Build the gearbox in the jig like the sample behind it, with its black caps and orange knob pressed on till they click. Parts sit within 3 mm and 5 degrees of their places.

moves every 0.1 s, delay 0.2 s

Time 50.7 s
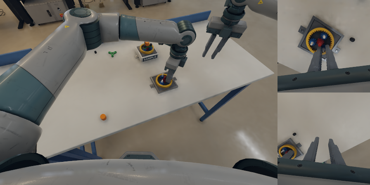C558 R586610373500600500594500467032e638546306 L539635355500600500549500587023e455557343

L499495498
L499489498e501492500
L499481499
L499474499
L498467500
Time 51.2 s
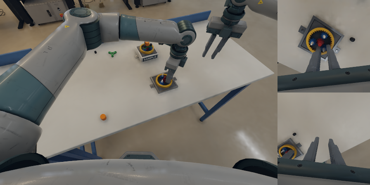C558 R586610373500600500594500467032e638546306 L539634354500600500549500587019e455555343

L496459501
L488456507
L475455516500499500500
L460463526500499500507e468478503
L448475534500498500500
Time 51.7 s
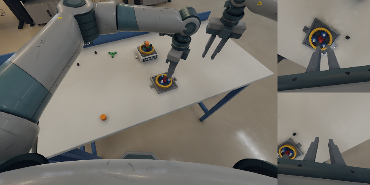C558 R586611373500600500594500467032e638547306 L538621356500600500549500587019e452547343

L440487539
L437495542500498500500
L436498543
L436499542
L436499542500498500500e461500497
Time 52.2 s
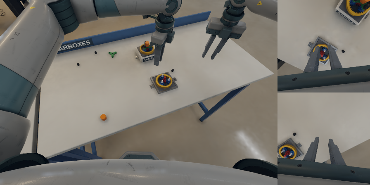C558 R586611373500600500594500467032e638547306 L518613370500600500547500588026e434544344

L436499543
L436499543
L436499543500498500500
L436499543
L436499543
